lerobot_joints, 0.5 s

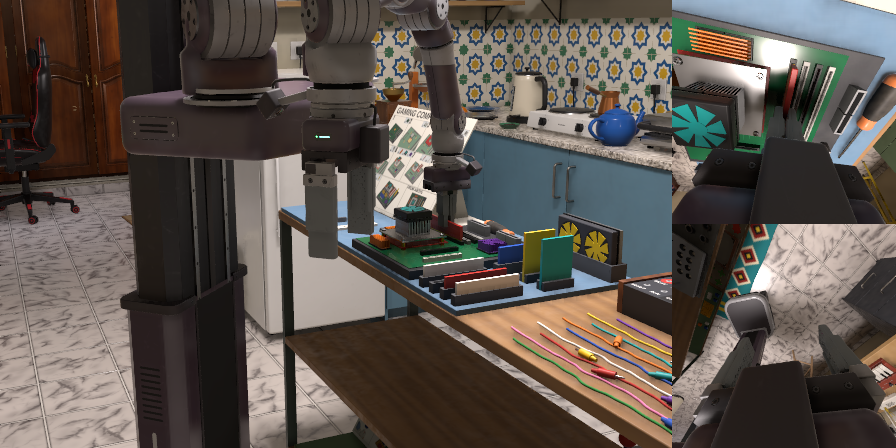R joints 39 -2 56 99 0 27 -39, 291 -376 297, 0 0 -100, 0 -100 0, 94. L joints 80 66 27 65 -1 21 56, 138 616 75, 0 0 -100, 71 71 0, 6. Torso joints 918. Base. Camera 608 -1157 512, -37 90 -24, 92 38 -1
{"right_j1.pos": 39.4, "right_j2.pos": -1.6, "right_j3.pos": 55.6, "right_j4.pos": 98.9, "right_j5.pos": 0.0, "right_j6.pos": 27.2, "right_j7.pos": -39.4, "right_grip.pos": 100, "left_j1.pos": 79.6, "left_j2.pos": 66.4, "left_j3.pos": 27.4, "left_j4.pos": 65.1, "left_j5.pos": -0.6, "left_j6.pos": 20.8, "left_j7.pos": 56.1, "left_grip.pos": 6, "t1.pos": 917.6, "forward.pos": 0.0, "left.pos": 0.0, "turn_left.pos": 0.0}

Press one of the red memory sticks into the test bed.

{"right_j1.pos": 39.4, "right_j2.pos": -1.5, "right_j3.pos": 55.6, "right_j4.pos": 98.9, "right_j5.pos": 0.0, "right_j6.pos": 27.1, "right_j7.pos": -39.4, "right_grip.pos": 100, "left_j1.pos": 79.6, "left_j2.pos": 66.5, "left_j3.pos": 27.2, "left_j4.pos": 64.9, "left_j5.pos": -0.6, "left_j6.pos": 21.2, "left_j7.pos": 56.1, "left_grip.pos": 18, "t1.pos": 917.8, "forward.pos": 0.0, "left.pos": 0.0, "turn_left.pos": 0.0}
